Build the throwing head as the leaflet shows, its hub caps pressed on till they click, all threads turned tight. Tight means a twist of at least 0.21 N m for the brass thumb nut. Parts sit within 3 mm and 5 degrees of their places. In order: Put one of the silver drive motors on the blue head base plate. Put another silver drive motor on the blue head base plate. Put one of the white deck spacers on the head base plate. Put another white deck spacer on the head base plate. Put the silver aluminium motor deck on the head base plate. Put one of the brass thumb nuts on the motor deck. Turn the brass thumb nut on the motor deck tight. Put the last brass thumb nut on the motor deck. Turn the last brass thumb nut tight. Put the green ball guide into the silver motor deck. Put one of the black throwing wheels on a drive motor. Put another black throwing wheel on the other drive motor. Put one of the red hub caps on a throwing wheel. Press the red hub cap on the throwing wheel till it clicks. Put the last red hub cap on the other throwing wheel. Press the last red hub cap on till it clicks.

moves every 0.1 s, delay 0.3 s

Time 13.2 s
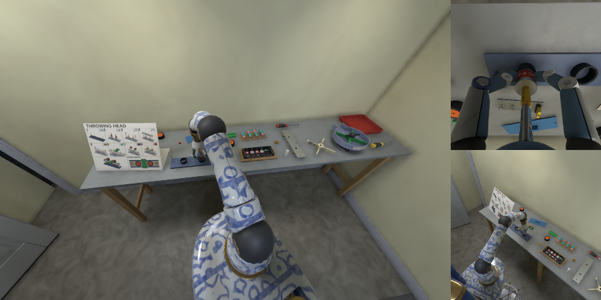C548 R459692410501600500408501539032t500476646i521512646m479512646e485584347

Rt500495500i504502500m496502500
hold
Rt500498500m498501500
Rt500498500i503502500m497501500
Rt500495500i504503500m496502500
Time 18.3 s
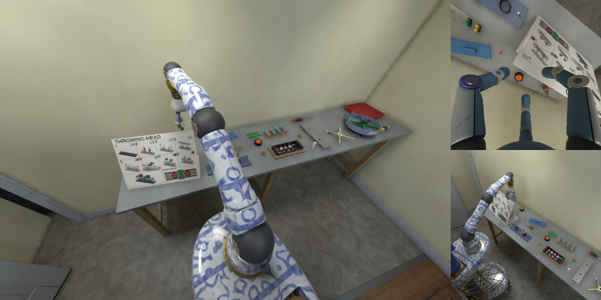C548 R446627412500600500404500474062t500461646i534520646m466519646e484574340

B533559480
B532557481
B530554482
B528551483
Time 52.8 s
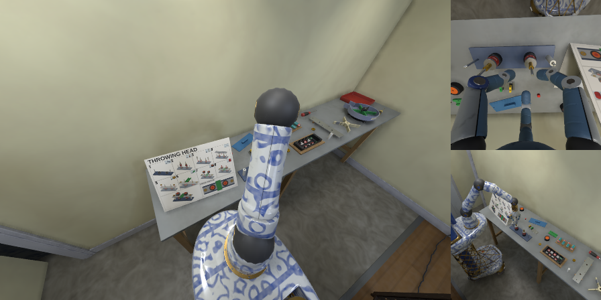C548 R544663389500600500400500506042t500471647i525515646m475515646e527552327

B500454499
B500451499
B500449500
B499448500
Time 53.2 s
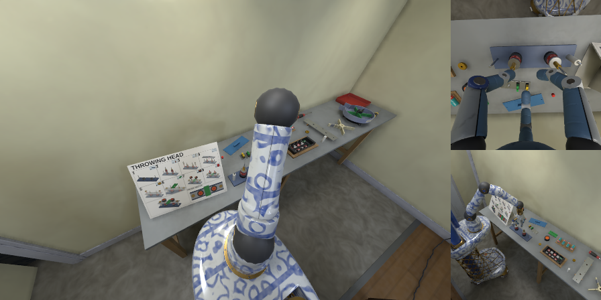C548 R544663389500600500400500506042t500471647i525515646m475515646e525552325

B499447500
B500445500
B500444500
B500443500
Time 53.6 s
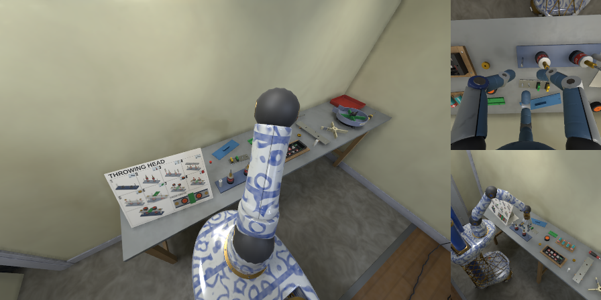C548 R544663389500600500400500506042t500471647i525515646m475515646e525552325

B500443500
B500443500
B499442500
B499444500
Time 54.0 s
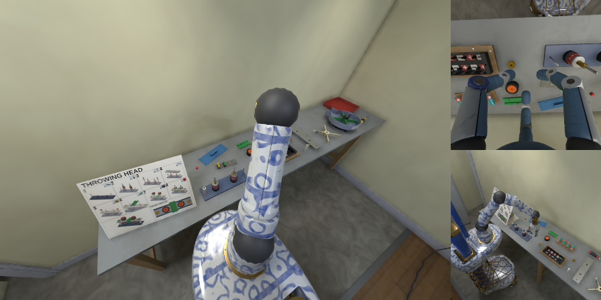C548 R544663389500600500400500506042t500471647i525515646m475515646e525552325

B500444500
B500445500
B500446500
B500448499
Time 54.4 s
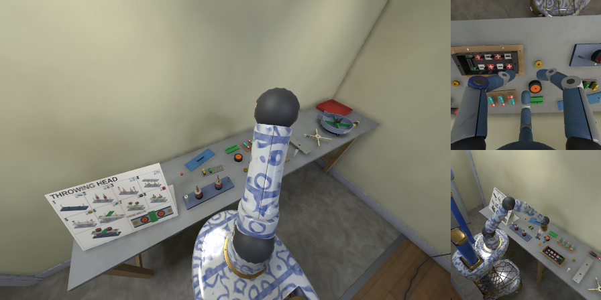C548 R544663389500600500400500506042t500471647i525515646m475515646e525552326

B500449500
B499452500
B499454500
B500457500
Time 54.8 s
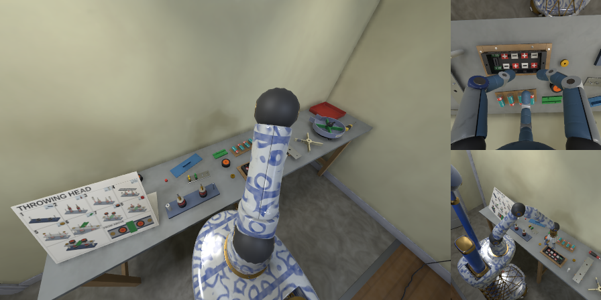C548 R544663389500600500400500506042t500471647i525515646m475515646e525552326

B500459500
B500461500
B500464500
B500468500
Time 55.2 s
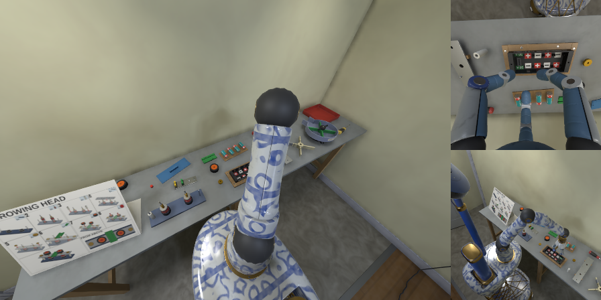C548 R544663389500600500400500506042t500471647i525515646m475515646e525552326

B500472500
B500475500
B499478499
B499482499
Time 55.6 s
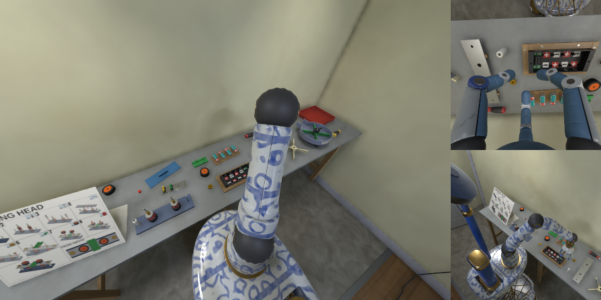C548 R544663389500600500400500506042t500471647i525515646m475515646e525552325

B500486500
B500489501
B500493500
hold
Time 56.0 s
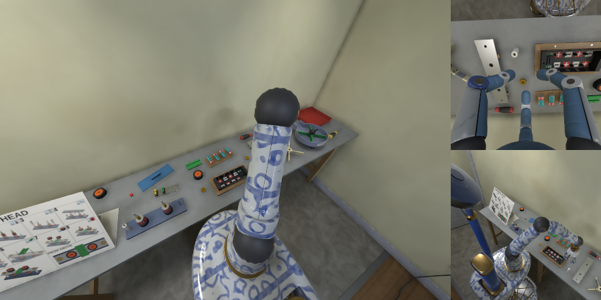C548 R544663389500600500400500506042t500471647i525515646m475515646e525552325

hold
hold
hold
hold
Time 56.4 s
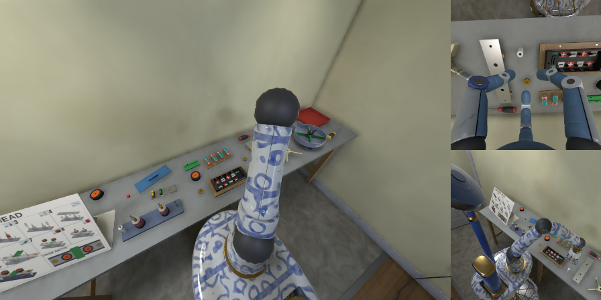C548 R544663389500600500400500506042t500471647i525515646m475515646e525552326

hold
R504502499
R509507498500499500500
R512517497500498500500
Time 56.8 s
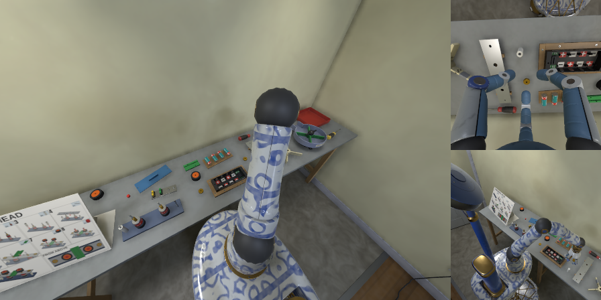C548 R544663389500600500400500506042t500471647i525515646m475515646e525552326

R512527497500498500500
R510534498
R506535499500499500500
R503529499
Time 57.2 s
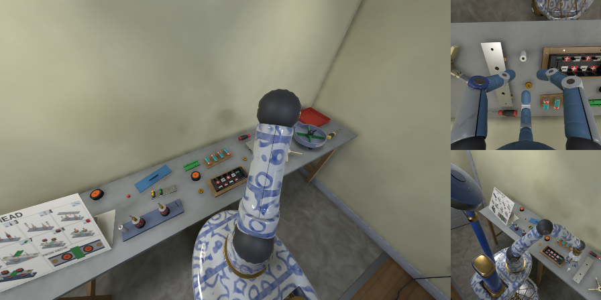C548 R548669388500600499400500504042t500471647i525515646m475515646e527554327

R502520499
R500511500
R500506500
hold
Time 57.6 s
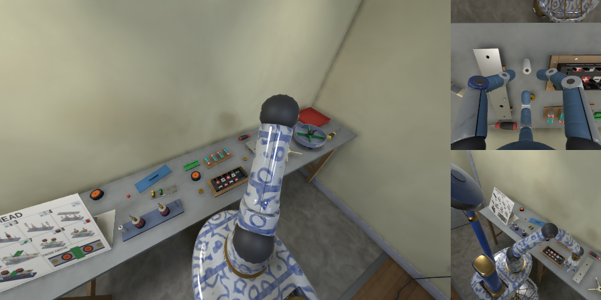C548 R551681387500600499400500503042t500471647i525515646m475515646e531560334

R500500500
hold
hold
R500503499
R499507498t500503500i498499500m502499500
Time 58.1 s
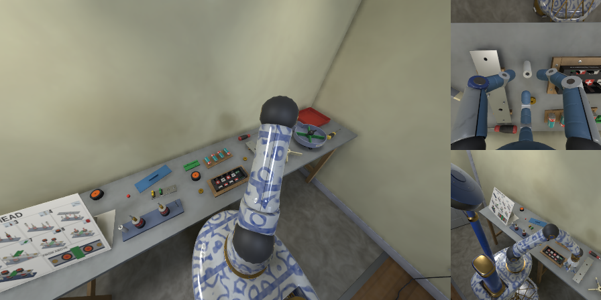C548 R551685387500600499400500503042t500471647i525515646m475515646e531562335

R499513497t500505500i496498500m504498500
R499518497i496498500
R500516498501500500500i498499500m501499500
R500512499t500505498i494497498m505497498
R500507499t500501500i499499500m501499500
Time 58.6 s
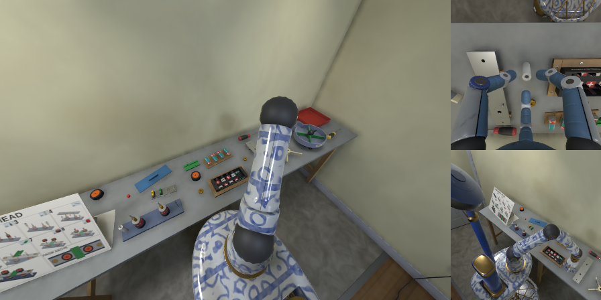C548 R551688386500600499400500503038t500474647i524514646m476514646e532563337

R500504500t500499500
hold
hold
Rt500503500i498499500m501499500
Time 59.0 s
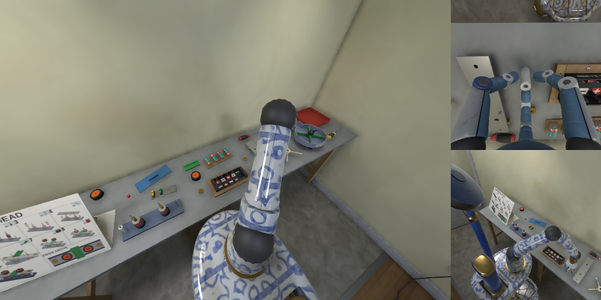C548 R550694386500600500400500503029t500478646i519511646m480512645e533566339

Rt500505500i496498500m503498500
hold
Rt500505500i496498500m504498500
Rt500505500i496498500m504498500
Rt500505500i496498500
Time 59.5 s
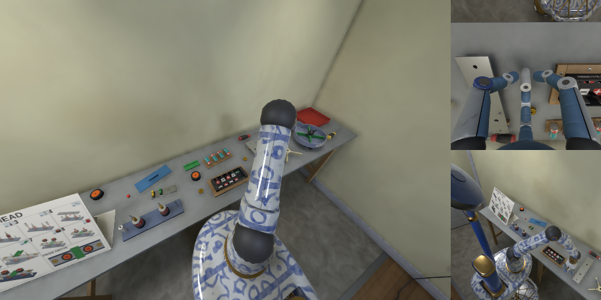C548 R550694386500600500400500503028t500479646i519511646m480511646e533566339

Rt500505500i496498500m504498500
Rt500505500i496497500m504498500
Rt500499500i500499500m501499500
Rt500503498i496497497m503498498
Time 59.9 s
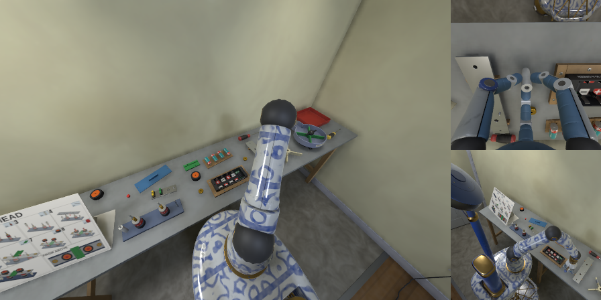C548 R550694386500600500400500503017t500485646i514509647m484509646e533566339

Rt500507496i491495495m508495496
Rt500510495i488494493m510494494
Ri489494495
Rt500508496
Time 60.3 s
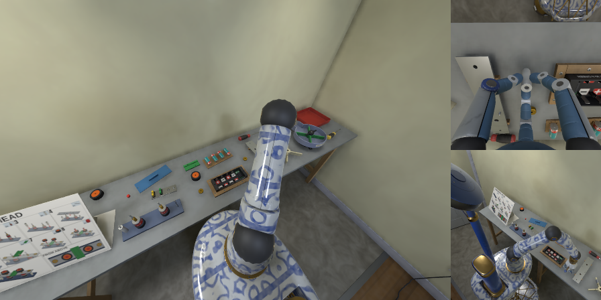C548 R550694386500600500400500503015t500486647i514508647m486508647e533566339

Ri490493495
hold
Rt500507497i492494495m508496496
R500499500
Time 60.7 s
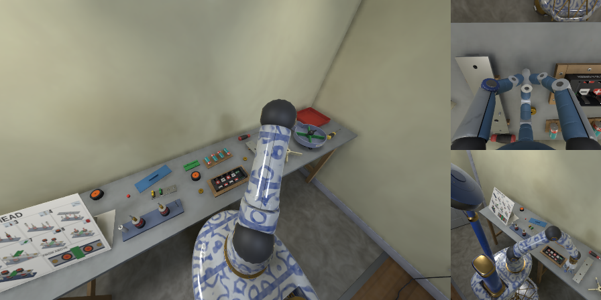C548 R550694386500600500400500503012t500487646i512508646m486508646e533566339

R500494500
R500487500
R498475498
R493465496500499500500
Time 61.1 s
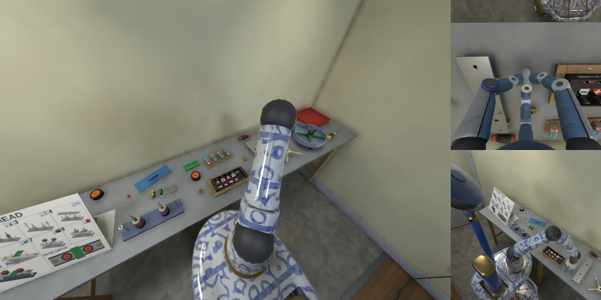C548 R550694386500600500400500503013t500487646i512507646m486508646e533566339

R482462492500498500500
R471466486499496500500t500508496i490494494m509495495
R462476481499495500500
R455486478499494500500i490494495
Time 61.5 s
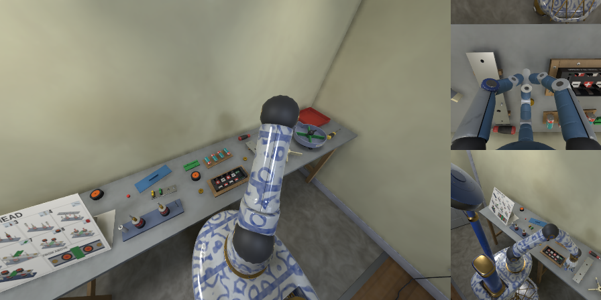C548 R550686385500600500400500503013t500487646i513507646m486508646e531560333

R451493476499493500500
R450496475499493500500
R450496476500494501500
R451496476500494501500
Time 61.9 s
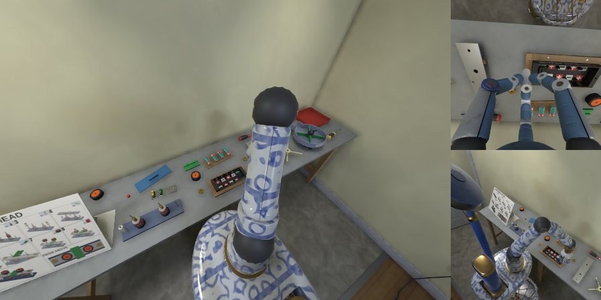C548 R533673378500600500400500495012t500487646i512507646m486508646e522550323

R451496476499493500500
R450495475499493500500
R451495476499494501500
R451496476499494501500
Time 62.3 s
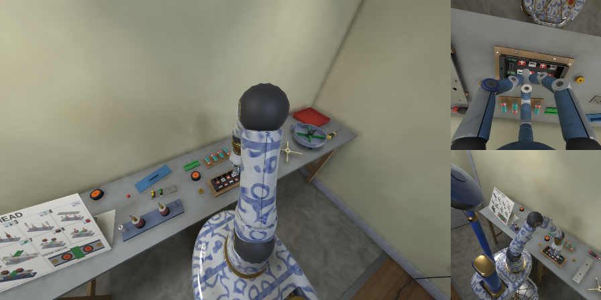C548 R511671367500600501401501486012t500487646i512507646m486508646e513545315

R451496476499493501500
R451496476500493501500
R451495476500494501500
R450495476499494500500
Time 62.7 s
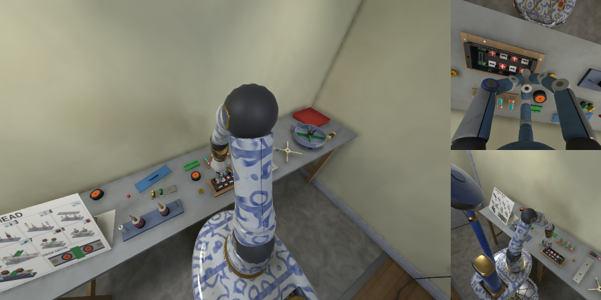C548 R492669358501600500403501477012t500487646i512507646m486508646e506542308

R451496476499493500500e481502493
R451496476500493501500
R452495476500494501500
R454496477499494501500
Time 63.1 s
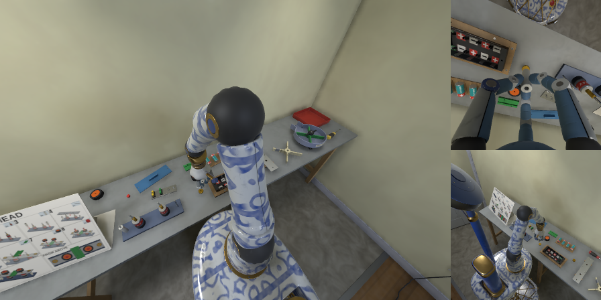C548 R467667346501600500406501466012t500487646i512507646m486508646e499542304

R458499480499494501500
R466502484500496501500
R479509490500497501500
R490514495
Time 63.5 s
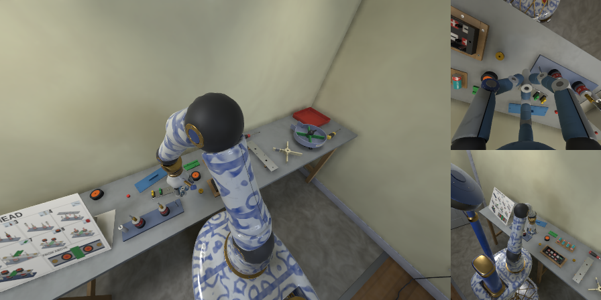C548 R448665337501600500409501458012t500487646i512507646m486508646e491543302

R497512499
R500507500500500500500
R500503500
hold
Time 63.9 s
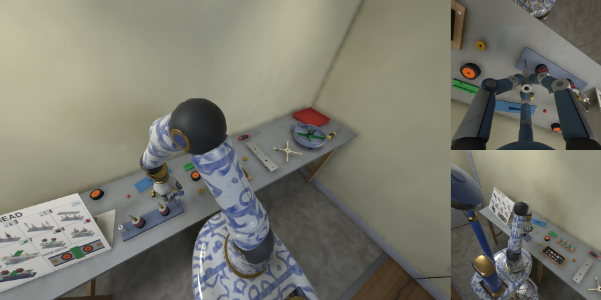C548 R435669331500600500412500453012t500487646i512507646m486508646e484546304

hold
hold
hold
hold
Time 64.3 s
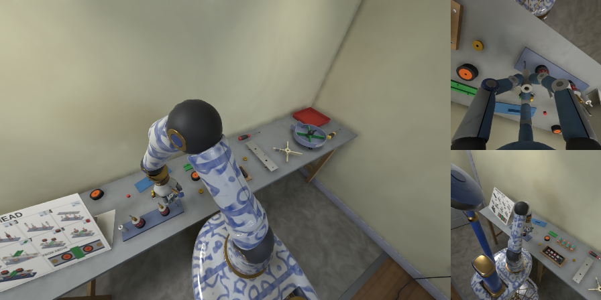C548 R435671331500600500412500453012t500487646i512507646m486508646e483547305

hold
R500500501
R500501503
R499502505499500500500
R499504504
R500505502
R500505500
R500505500
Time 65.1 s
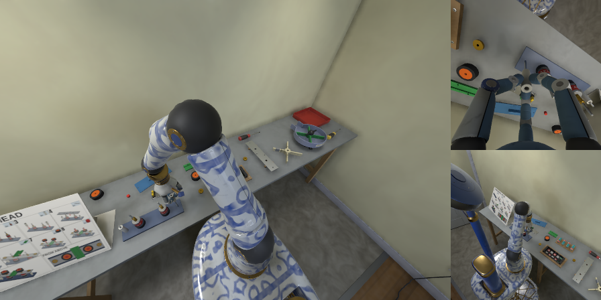C548 R435671332500600500412500453012t500487646i512507646m486508646e483548306

R500505500
R500504500
R500502500
hold
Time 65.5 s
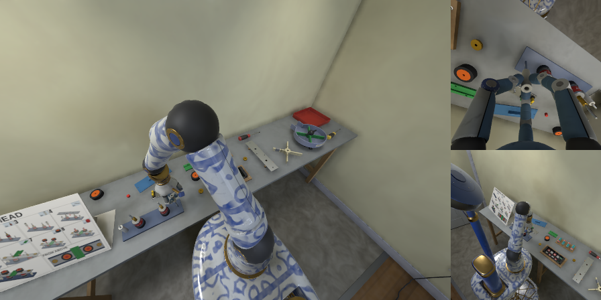C548 R435674332500600499412500453012t500487646i512507646m486508646e481549307

Ri490493494m509495496
hold
R500501500
R500505500
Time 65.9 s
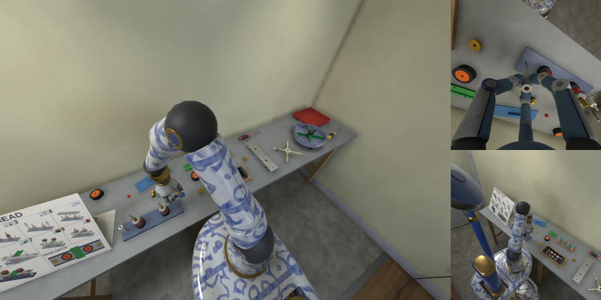C548 R435675332500600499412500453012t500487646i512507646m486508646e481550308

R500511500
R500517500
R500521500
R500523499
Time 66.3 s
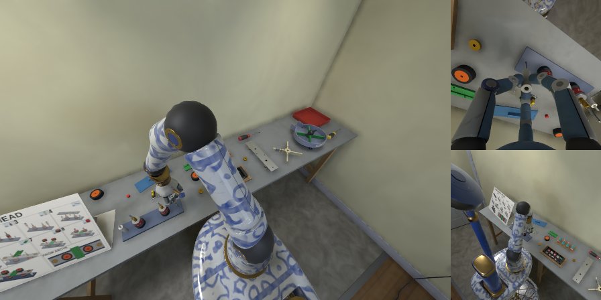C548 R435676332500600499412500453012t500487646i512507646m486508646e480550308

R501521500
R501517500
R500512500
R500507500
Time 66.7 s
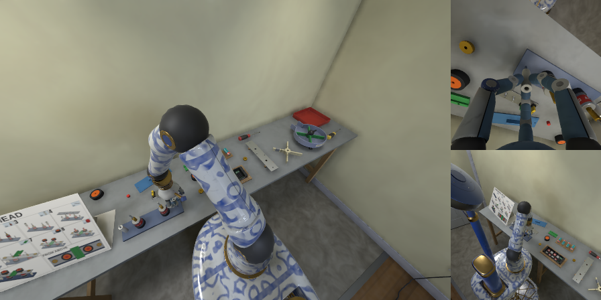C548 R435685332500600499412500453012t500487646i512507646m486508646e475554312

R500503500
hold
hold
Rt500507497i492494496m508496496
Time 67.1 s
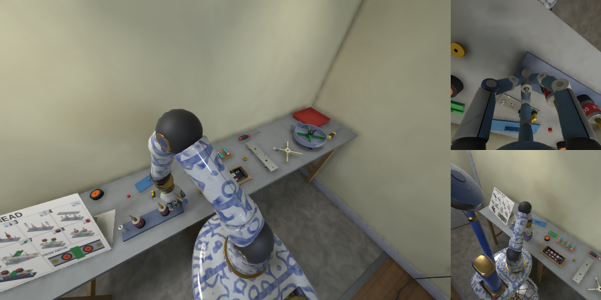C548 R435690332500600499412500452012t500487646i512507646m486508646e472558314

Rt500503499i497498499m503498499
Rt500499500i501500500m499500500
Rt500499500i501501500m499501500
Rt500498500i501501500m498501500
Rt500498500i502501500m498501500
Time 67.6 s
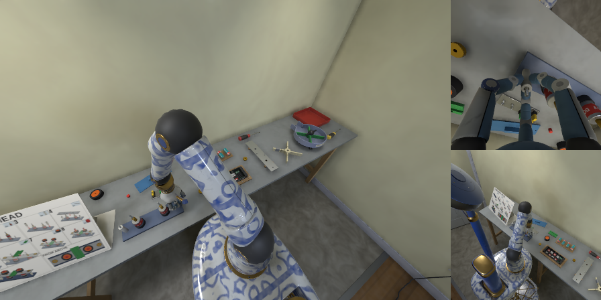C548 R435691332500600499412500453013t500487646i513507646m486508646e472558314

Rt500494500i504502500m496502500
hold
Rt500496500i503502500m498501500
Rt500498500
Rt500498500i502501500m499501500
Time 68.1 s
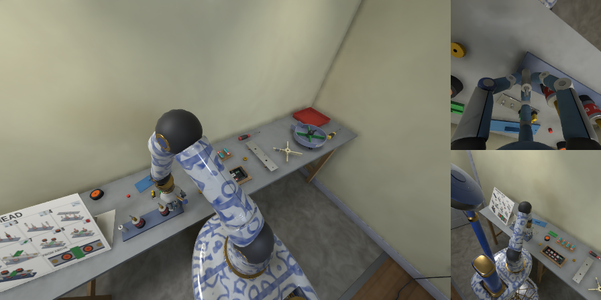C548 R435691332500600499412500453022t500481647i516510647m482510646e472558314

R500499500t500497500i503501500m498502500
R500498500i502501500
R500493500m499501500
R500487500
R501477500
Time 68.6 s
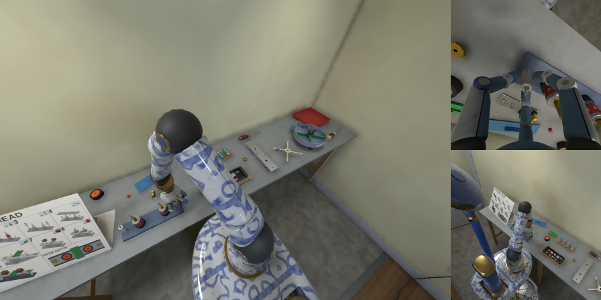C548 R435691332500600499412500452030t500477647i520511647m480512646e472558314

R501468500t500498500i502501500m498501500
R506469504t500492500i507504500m493504500
R512477509t500487500i511507500m489506500
R523487517t500484500i514508500m486508500
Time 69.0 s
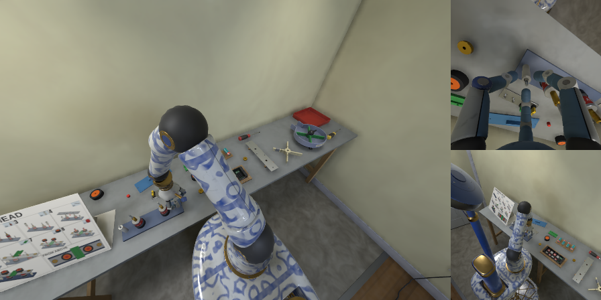C548 R435683332500600499412500453032t500476647i521512647m479512646e476554311

R533495524t500483500i516509500m484509500
R540499530t500483500i516509500m484509500
R544501533t500483500i516509500m484509500
R545501533t500485500i514508500m486508500
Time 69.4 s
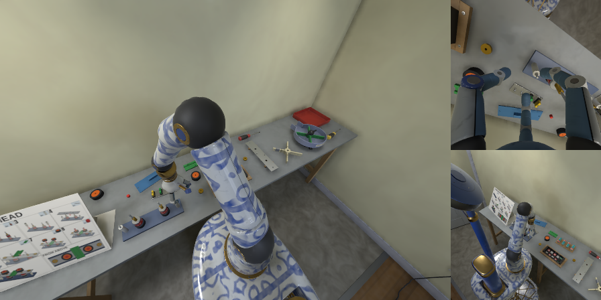C548 R441674336500600499412500452056t500463647i531518647m469518647e485548309

R545500532
R545500532501500499500
R544501532
R544501533
